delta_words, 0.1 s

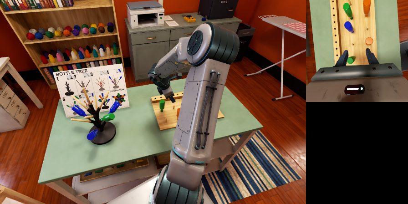R 105 600 635, 39 89 22, 25 13 -96, 56. Base. Head -28 46. Camera 788, 0 71 70, 100 1 0

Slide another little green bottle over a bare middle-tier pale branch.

R right 49 down 12 away 25 ccw 3 tipright 4 B500500500
